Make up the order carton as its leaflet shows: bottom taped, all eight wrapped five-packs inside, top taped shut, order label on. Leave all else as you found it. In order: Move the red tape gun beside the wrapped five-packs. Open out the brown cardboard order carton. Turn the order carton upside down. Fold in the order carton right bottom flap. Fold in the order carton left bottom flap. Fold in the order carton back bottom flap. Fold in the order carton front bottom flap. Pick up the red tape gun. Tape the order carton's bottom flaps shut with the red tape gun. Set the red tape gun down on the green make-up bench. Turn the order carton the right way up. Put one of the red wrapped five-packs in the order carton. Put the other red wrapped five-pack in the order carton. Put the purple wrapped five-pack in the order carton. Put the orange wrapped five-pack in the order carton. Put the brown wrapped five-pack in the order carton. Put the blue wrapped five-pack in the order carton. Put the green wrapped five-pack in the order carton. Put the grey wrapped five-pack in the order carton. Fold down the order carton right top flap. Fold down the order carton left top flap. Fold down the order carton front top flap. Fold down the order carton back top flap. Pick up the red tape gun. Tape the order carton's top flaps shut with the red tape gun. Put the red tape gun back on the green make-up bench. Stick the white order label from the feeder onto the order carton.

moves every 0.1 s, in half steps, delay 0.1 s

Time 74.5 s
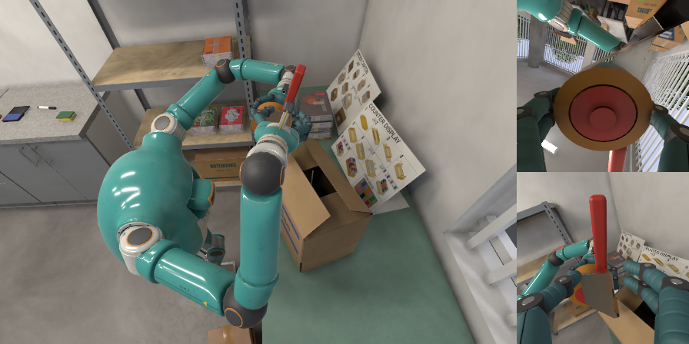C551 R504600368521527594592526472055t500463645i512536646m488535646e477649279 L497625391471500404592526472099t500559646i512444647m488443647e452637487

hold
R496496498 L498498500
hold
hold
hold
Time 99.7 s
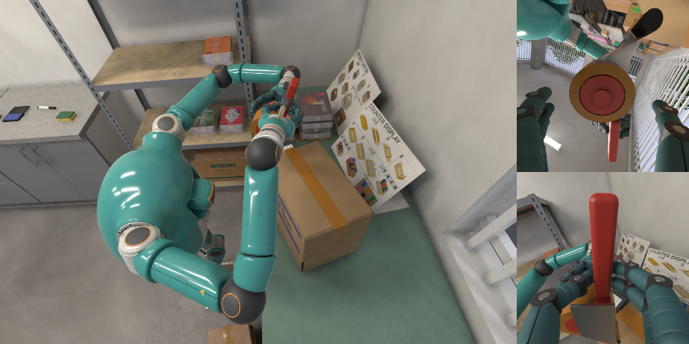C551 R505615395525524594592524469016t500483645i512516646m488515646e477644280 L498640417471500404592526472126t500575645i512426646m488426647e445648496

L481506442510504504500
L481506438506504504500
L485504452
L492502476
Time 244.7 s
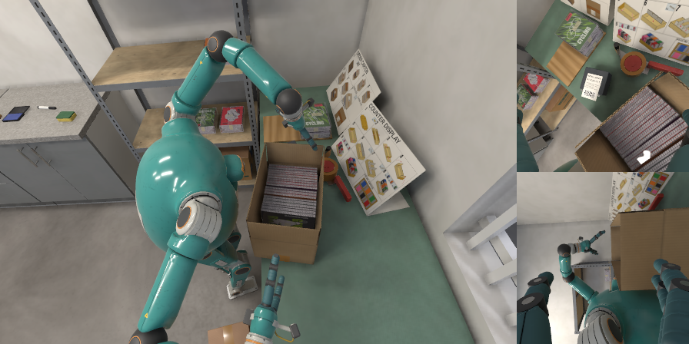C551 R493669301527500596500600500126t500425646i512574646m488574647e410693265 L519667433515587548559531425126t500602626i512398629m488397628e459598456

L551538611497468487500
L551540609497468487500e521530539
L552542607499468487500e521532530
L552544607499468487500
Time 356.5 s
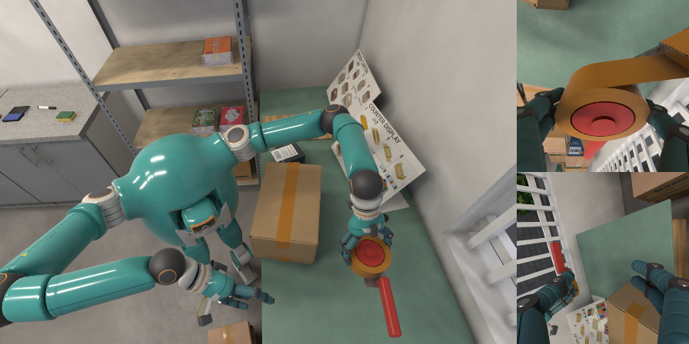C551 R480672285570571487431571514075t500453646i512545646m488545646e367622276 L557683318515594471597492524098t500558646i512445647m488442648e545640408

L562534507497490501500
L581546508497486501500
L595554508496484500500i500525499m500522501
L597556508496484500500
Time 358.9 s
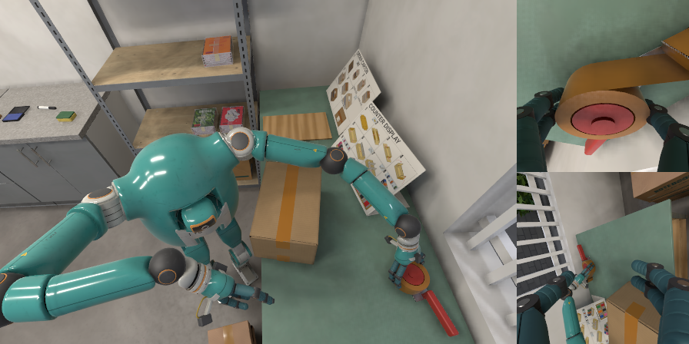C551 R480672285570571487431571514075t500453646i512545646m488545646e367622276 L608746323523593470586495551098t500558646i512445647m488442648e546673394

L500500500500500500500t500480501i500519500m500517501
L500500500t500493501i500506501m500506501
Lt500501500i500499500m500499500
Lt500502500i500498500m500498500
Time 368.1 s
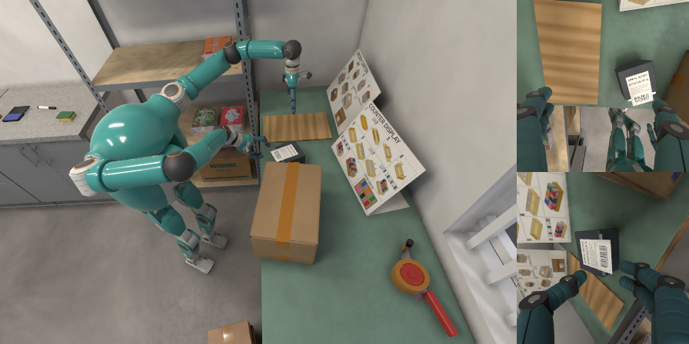C551 R484719455567571523433571477041t500471645i512528647m488529646e424648374 L519686500500600500502500400126t500576646i512426647m488426647e455642534

R537552520500516500500t500502500i500498500m500497500e502544556
R534542515500510500500t500508498i500494499m500494499
R528532509t500499501i500500501m500501501
R521526504500502500500m500501501
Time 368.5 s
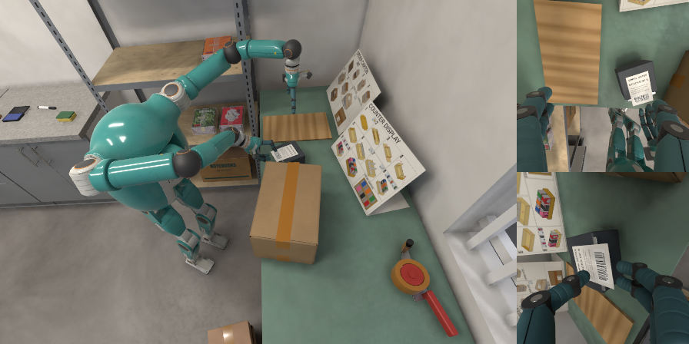C551 R491730459569571517431571483032t500476644i512525646m488525646e424657385 L519686500500600500502500400126t500576646i512426647m488426647e455642534

R515516503
R508508502i500501500
hold
hold
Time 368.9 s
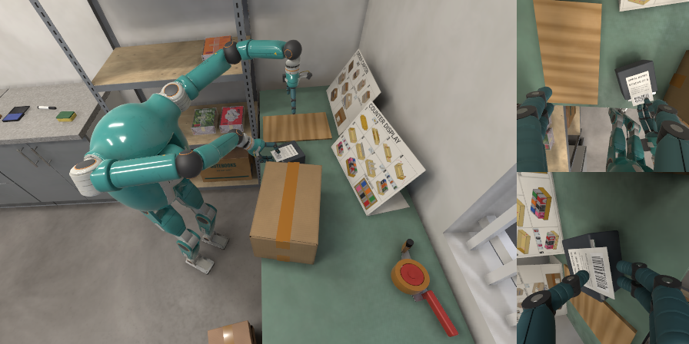C551 R494733459569571516431571484036t500473645i512526647m488526647e424661388 L519686500500600500501500400126t500576646i512426647m488426647e455642534

R500500500
hold
Rt500505500i500495500m500494500
hold
Rt500505500i500495500m500494500
Rt500505500i500495500m500494500
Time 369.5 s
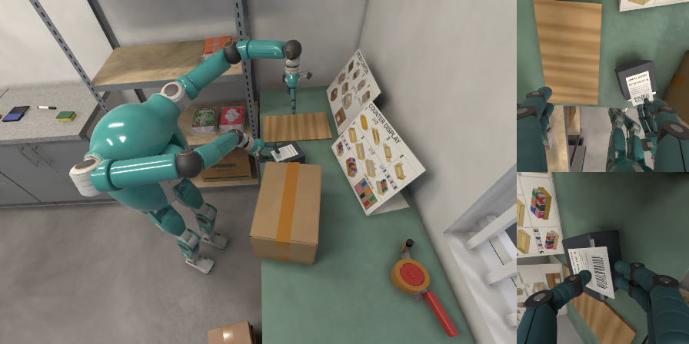C551 R494733459569571516431571484028t500477645i512522647m488522647e424661388 L519686500500600500501500400126t500576646i512426647m488426647e455642534

Rt500505500i500495500m500494500
Rt500505500i500495500m500494500
Rt500505500i500495500m500494500
Rt500505500i500495500m500494500
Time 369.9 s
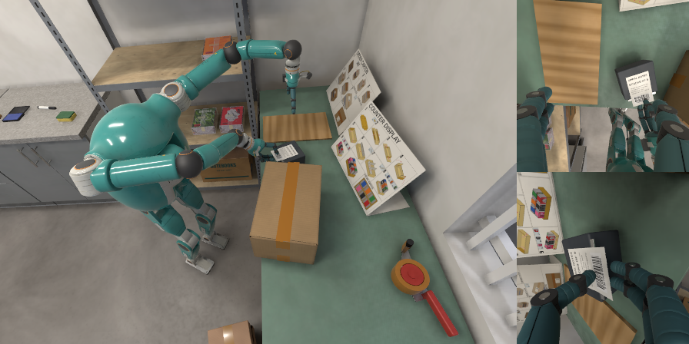C551 R494733459569571516431571484015t500483645i512517647m488515647e424661388 L519686500500600500501500400126t500576646i512426647m488426647e455642534

Rt500505500i500495500m500494500
Rt500505500i500495500m500494499
Rt500505500i500495500m500494499
Rt500505500i500494500m500494500
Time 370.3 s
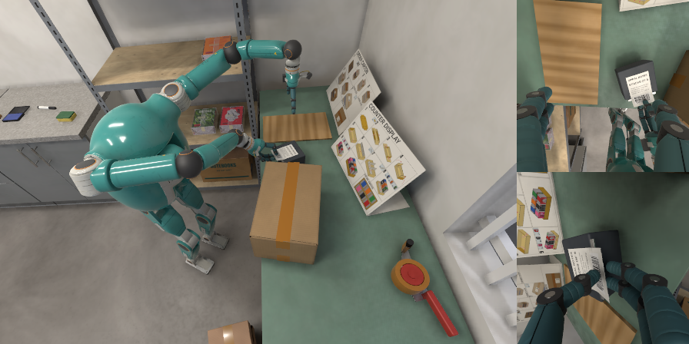C551 R494733459569571516431571484005t500489645i512512647m488509647e424661388 L519686500500600500502500400126t500576646i512426647m488426647e455642534

Rt500505500i500494500
Rt500500499i500494500m500500499
Rt500510495i500494497m500492496
Rt500519490i500488493m500484492
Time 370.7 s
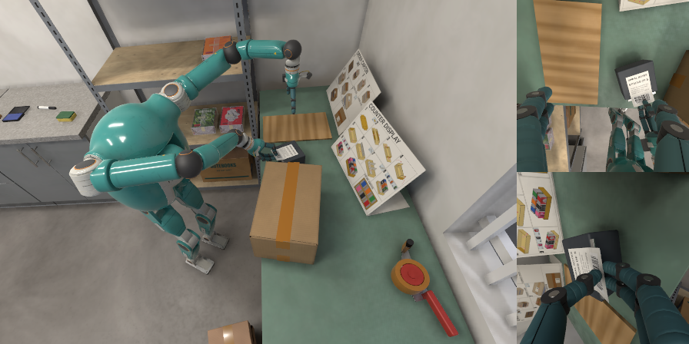C551 R494733459569571516431571484000t500490645i512506647m488507647e424661388 L519686500500600500502500400126t500576646i512426647m488426647e455642534

Rt500526485i500483490m500479489
Ri500484491
Ri500484491
hold
hold
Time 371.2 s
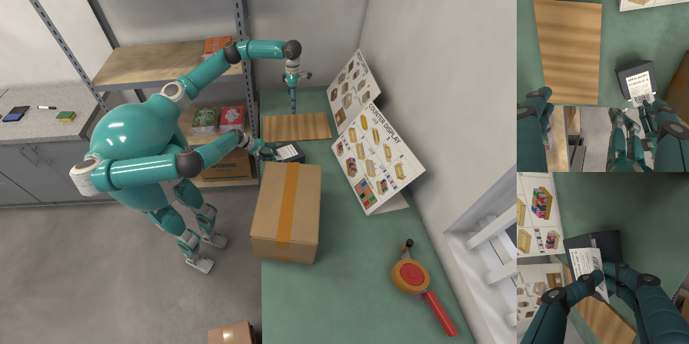C551 R494733460569570516431571484000t500493644i512505646m488506646e424661388 L519686500500600500502500400126t500576646i512426647m488426647e455642534

R497494499m500480489 Lt500491500i500508500m500509500
R500486500 Lt500488500i500512500m500512500
R500472500 Li500511500m500511500
R497458499500500500500 Lt500491499i500510499m500511499
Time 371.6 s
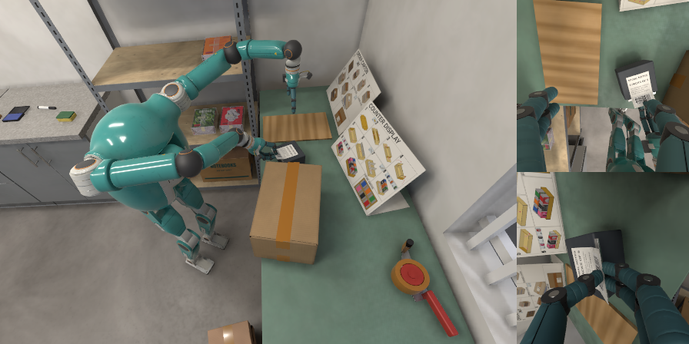C551 R495730460569571516431571484000t500493644i512505646m488505646e424659387 L519686500500600500501500400111t500565646i512437647m488437647e455642534

R495444498502500495500 Lt500493500i500511500m500511500
R492434498503500489500 Lt500494500i500511500m500511500
R485426495503500489500e496446477 Lt500494500i500512500m500512500
R475420489503500489500 Lt500493500i500511500m500512500
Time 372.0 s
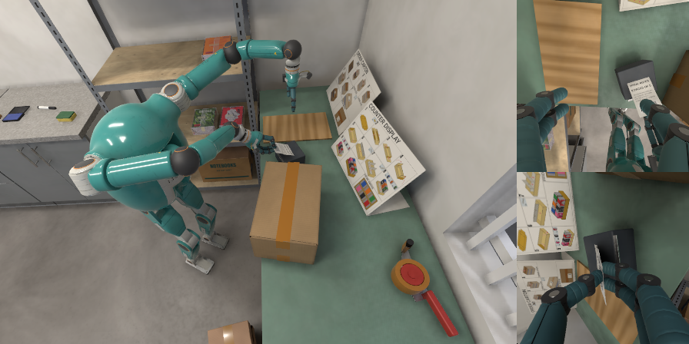C551 R493718459572567517435574485000t500493644i512505646m488505646e424654385 L519686500500600500501500400093t500558646i512448647m488448647e455642534

R460410479502500492500 Lt500493500i500511500m500512500
R452404465501498493500 L499498494t500492500i500512500m500512500
R463410438500490496500e474430414 L492494470497502499500t500492500i500512500m500512500
R480422412501480497500e464440385 L483492441494504501500t500491500i500512500m500512500
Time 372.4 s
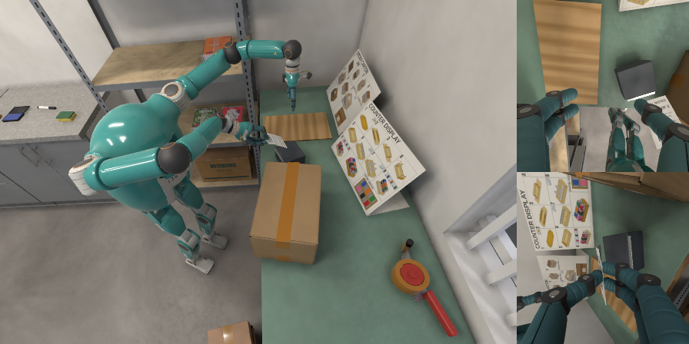C551 R485698453576562520440579485000t500493644i512505646m488505645e422640375 L519686499500600500501500400071t500549646i512461647m488462647e455642534

R497434394502472499500e452456366 L478488425491506500500t500491500i500512500m500512500
R507444386501470502500e442468370 L477488419491506500500t500491500i500512500m500512500
R510448384500470500500e431468383 L479486418489506501500t500489500i500513500m500512500
R510454388500470500500e429470403 L478490421490506503500t500488500i500513500m500512500
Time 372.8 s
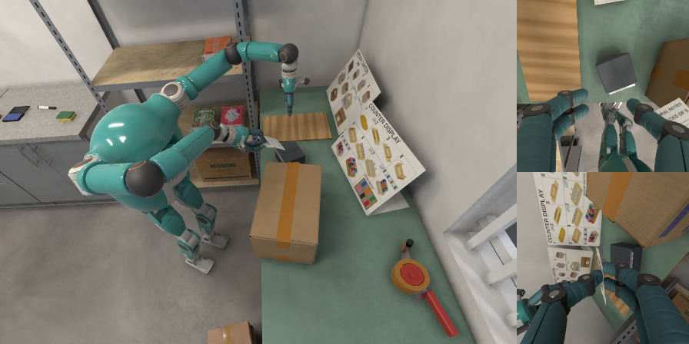C551 R484684431571561535445579474000t500493644i512505646m488505645e412629349 L514683482500600494497494400047t500539646i512475647m488475647e457642531

R509462403500472500500e437476425 L480488429491506500500t500487500i500506500m500506500
R508472417502474499500 L480490433491504500500t500487500i500506500m500505500
R508482424502476499500e465534439 L481492435492504502500t500487500
R510486428499474498500e479576434 L481486426491506500500t500496499i500505499m500504499
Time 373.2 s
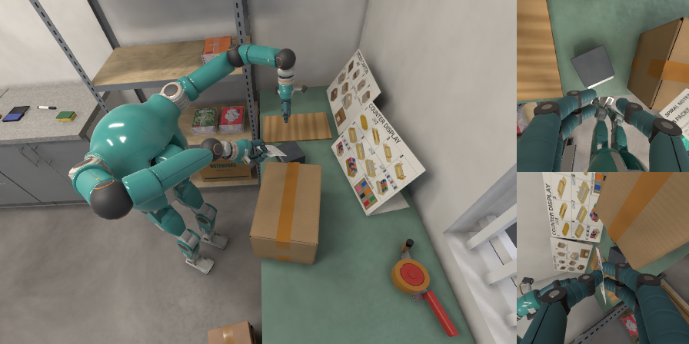C551 R486676409562560550452580463000t500493644i512505646m488505645e397628328 L509681465498599486493486401021t500522646i512485647m488484647e461642524

R507496432499468498500e490602441 L478488416489506501500t500489495i500510496m500510496
R507508427500464500500e497614454 L474492406490508503500t500496499i500502499m500502499
R509498419499460498500e499598473 L473480396487508501500t500489497i500506498m500506498
R508506413499458498500e507578489 L468484387487508501500t500486495i500508497m500508497
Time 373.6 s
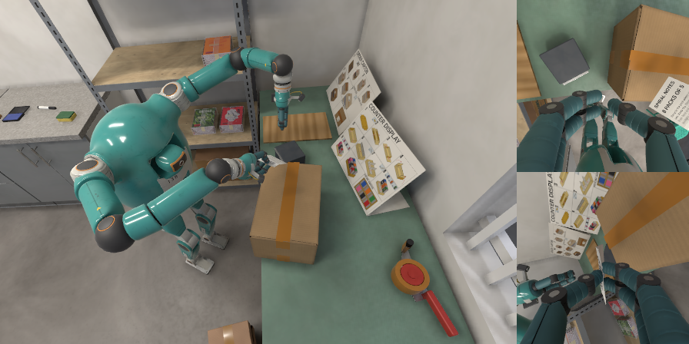C551 R487675395550560562462580454000t500493644i512505646m488505645e395644319 L505678447497598480489480403008t500515644i512490645m488490645e464641518

R509506414501456497500e517552506 L468484387487508501500t500503501i500497501m500497501
R508504424501462497500 L471486401488508502500t500506503i500493502m500494502
R506500446501472497500 L480488429491504500500
R503504469500482500500 L488494459494502501500
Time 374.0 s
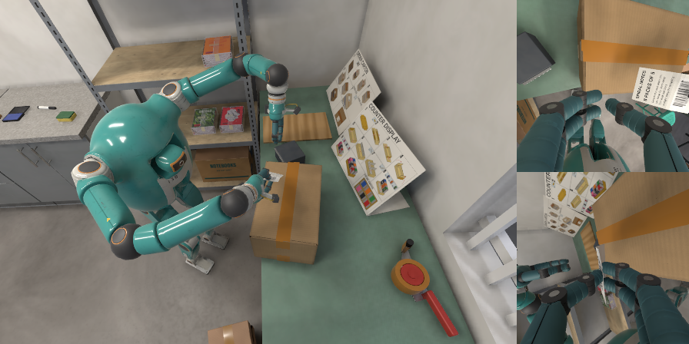C551 R489676378531559575478581446000t500493644i512505646m488505645e398657319 L499675424495596471484471406008t500514644i512489646m488489645e469641505

R500502488 L495498482m500498501
hold
hold
L501500502
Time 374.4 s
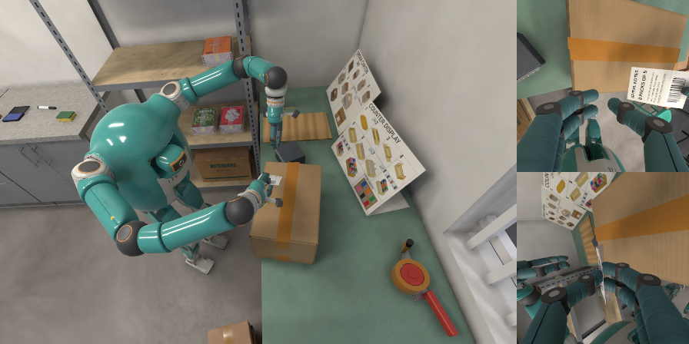C551 R489676375526559577480581445000t500493644i512505646m488505645e400658321 L498675420494595470483469406012t500515645i512486646m488486647e469641501

hold
hold
R502500499 L501500502
R503500498
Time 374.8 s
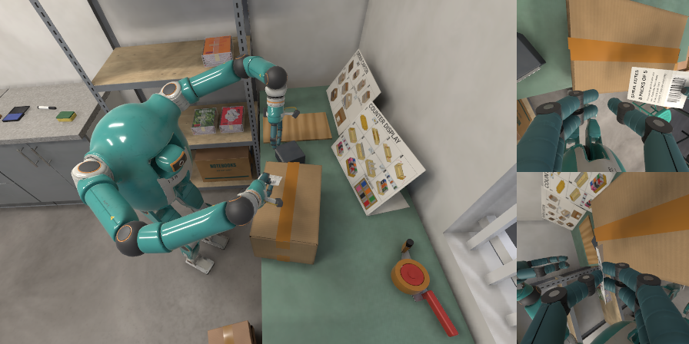C551 R489676375527559576480581445000t500493644i512505646m488505645e400658321 L498675420494595470483469406012t500515645i512486646m488486647e469641501

hold
hold
hold
R498510501502500499500 L500508491502500499500
R499524503 L498518480
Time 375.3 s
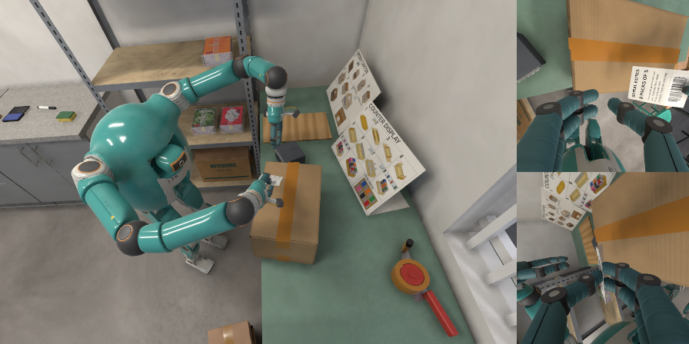C551 R489676375527559576480581445000t500493644i512505646m488505645e401657321 L498675420494595470483469406012t500515645i512486646m488486647e469641501

R502546503503500498500 L498532464503500498500
R503560505505500497500 L497542451504500500500
R501562502 L496548445504500500500
R499552498500500500500 L492546442506500499500
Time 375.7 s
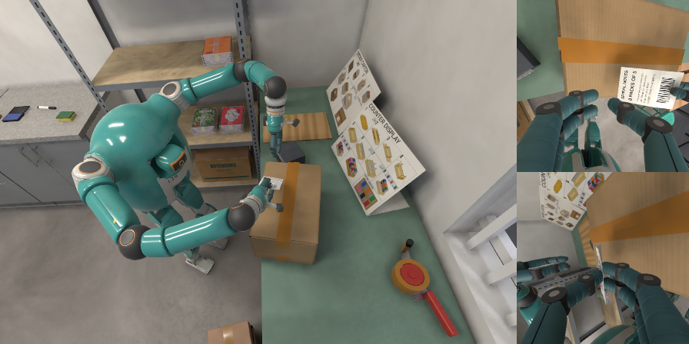C551 R489687376528556578481583447000t500493644i512505646m488505645e400666320 L497682412495596473483472406012t500515645i512486646m488486647e471644492

R498542497495500503500 L491546443506500499500
R499536494489500504500 L489548444504500500500
R501532493479500507500 L491548452502500499500
R499528494474500510500 L492548461
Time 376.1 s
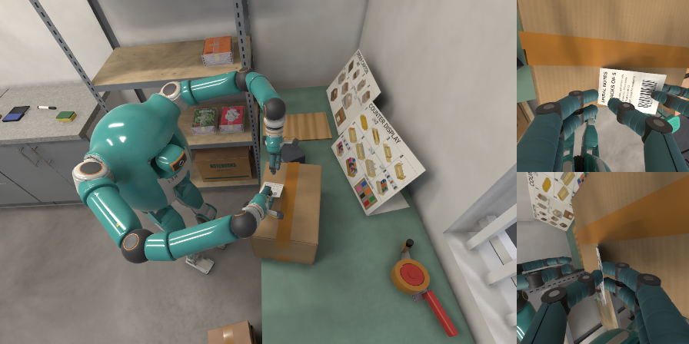C551 R489695375527559576480580444000t500493644i512505646m488505645e400667320 L496691401495597476483476405012t500515645i512486646m488486647e472647483

R500520496475500509500 L496544472
R500516496481500506500 L495540480
R501508497489500504500 L497532486
L498526492
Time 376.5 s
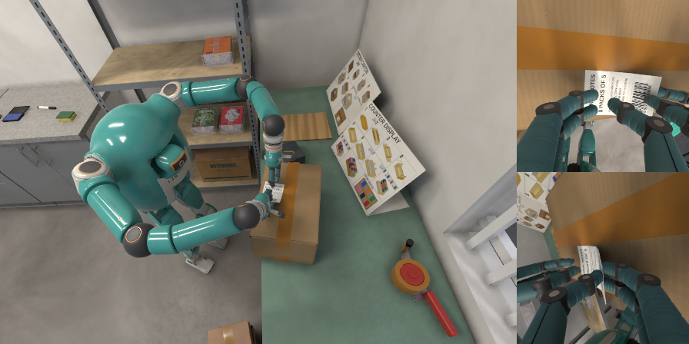C551 R489700374523573564476568431000t500493644i512505645m488505645e402663323 L494701395495597476482476405012t500515645i512486646m488486647e473652478

R500500500 L501516497
L500510500
L500506500
hold
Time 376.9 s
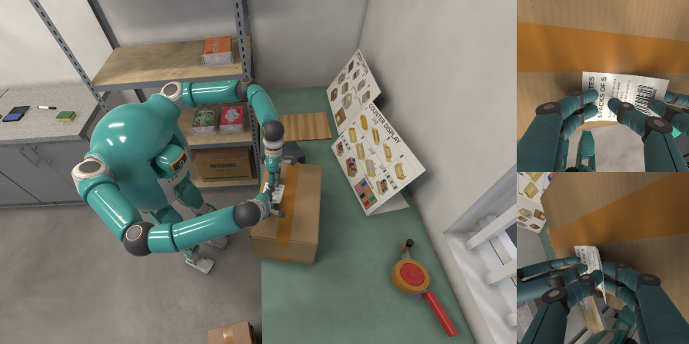C551 R489701373522574563475567430000t500493644i512505645m488505646e403662323 L494705393495597476482476405012t500515645i512486646m488487646e473654477

hold
Lm500498501
Rt500518490i500489494m500485493
Rt500506497i500496498m500495498
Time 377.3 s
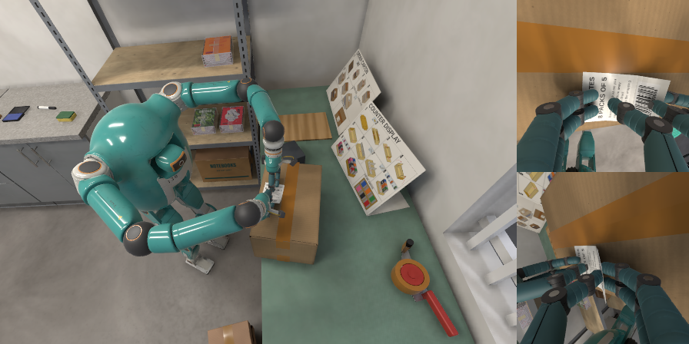C551 R489701373522574563475567430000t500493644i512504645m488505646e402662323 L494705393495597476482476405012t500515645i512486646m488487646e473654477

Rt500499500i500501500m500501500 Li500499501m500497501
Rt500498500i500502500m500502500
Rt500497500i500503500m500503500 Lm500497501
Rt500496500i500504500m500504500
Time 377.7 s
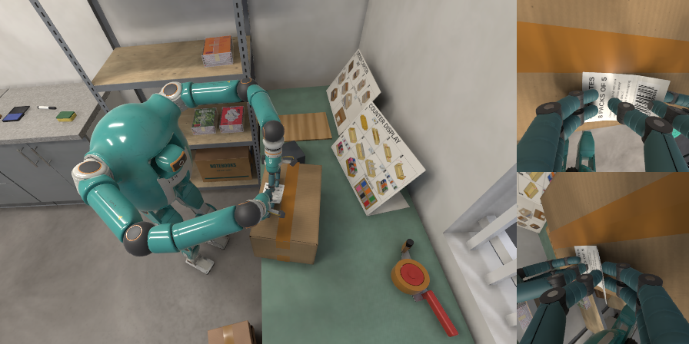C551 R489701373522574563475567430000t500491645i512507645m488507646e403662323 L494705393495597476482476405012t500515645i512486646m488486646e473654477

Rt500487500i500513500m500515500
Rt500480501i500521501m500521500
Rt500479501i500522501m500529499 L500504500
Ri500516501m500528498 Lm500497501
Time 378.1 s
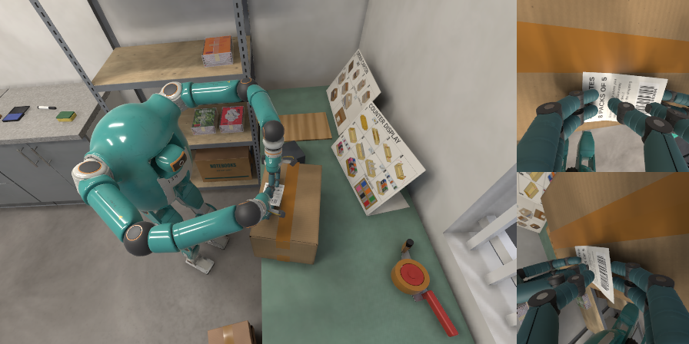C551 R489701374522574563475567430027t500476645i512521646m488521646e403662323 L494705393495597476482476405012t500515645i512487646m488486646e473654477

Rt500493500m500523497 Li500498501m500497502
Ri500505500m500518498 Li500497501
Ri500504500m500515500 Lm500496502
R500506496
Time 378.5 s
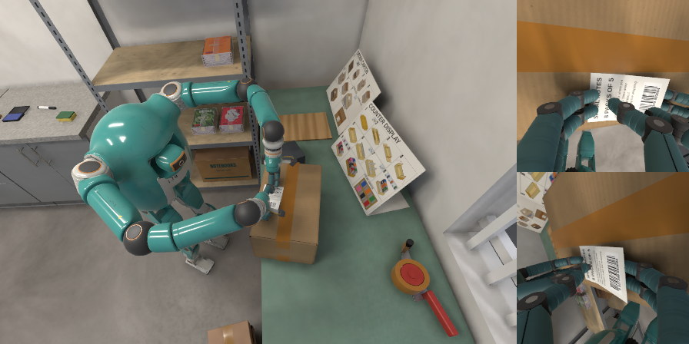C551 R489700374522574563475567430050t500467646i512532647m488536643e403662323 L494705393496597476482475405011t500515645i512487647m488487647e473654477

Rt500499500i500503500m500512502 Li500497501
R500506496m500511503
R500506496m500510503
R500506496m500510503 L502506499m500495501
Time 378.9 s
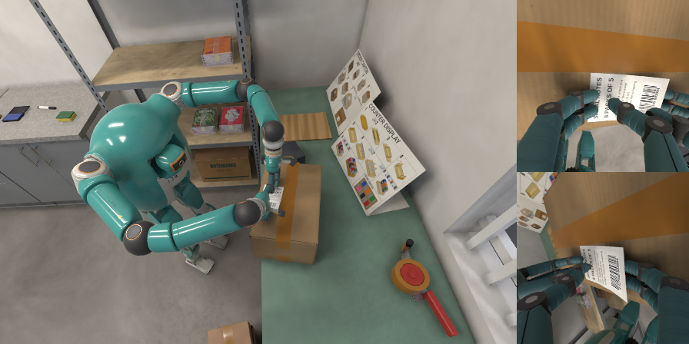C551 R489700374522574563475567430052t500467646i512534646m488536644e403662323 L494705393495597476482475405012t500515645i512487647m488487647e473654477

R500506491t500499500i500499500m500509503 Li500497501
R496504472m500509503
R491502452m500509502 Li500497501
R491496448m500508502 Li500496501m500495502
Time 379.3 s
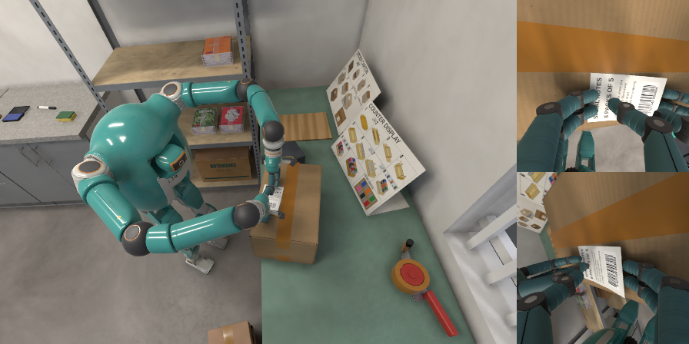C551 R488699370522574563475567430052t500466646i512534646m488536647e402662323 L494705393495597476482476405012t500515645i512486646m488486646e473654477

R491492452497500499500m500507501 L501506502
R492486458496500500500m500504500
R495480464494500501500m500501500 L502506499
R495472471m500494499 L499506487496500500500
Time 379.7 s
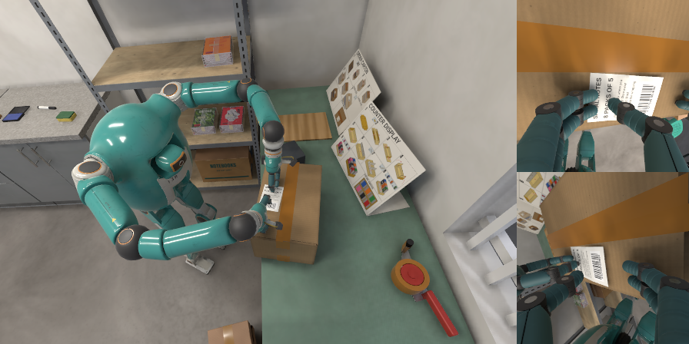C551 R486697360522576562475565429055t500466646i512533646m488542648e399661320 L494705393495597476482476405012t500515645i512486646m488486646e473654477

R496470472497500502500m500492499 L495506471489500501500
R497468474497500502500 L492506458484500504500
R497466474497500502500m500496499 L491506452482500505500i500499501
R496466477497500502500 L490506450481500504500i500500501
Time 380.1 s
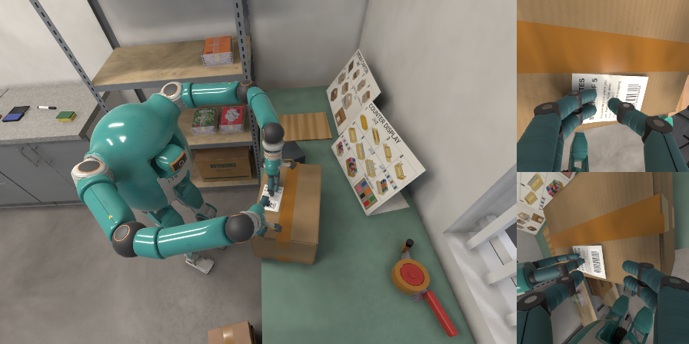C551 R485690355521578559474563427051t500466646i512533646m488535647e399656320 L493705387494595468483467407014t500515645i512484647m488484647e473655475

R496464477497500502500 L490506450481500504500m500498501
R496466477497500502500 L489508449481500504500i500500501
R497464474497500502500 L490506450481500504500i500500501
R496452468494500501500 L491488459486500503500m500499501
